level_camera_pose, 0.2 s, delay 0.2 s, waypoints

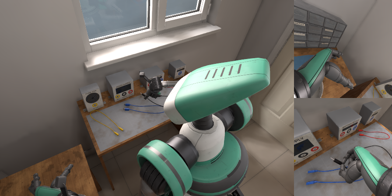R 8 817 774, -46 89 -5, 45 29 85, 0, tips 17 37 106, 19 52 108, 6 45 63, -10 42 56, -22 42 51. L -327 643 235, -25 46 85, 95 -5 30, 96, tips 15 12 123, 21 -106 124, 4 -106 125, -13 -107 122, -28 -104 102. Base. Camera 1648, 1 73 69, 100 -2 0
R502704444454589495545529585000t500500500i500500500m500500500r500500500l500500500 L418661309475546585595495530096t500500500i500500500m500500500r500500500l500500500 B500500500

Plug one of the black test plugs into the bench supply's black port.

R487705439451587495565540565000t501509495i502492495
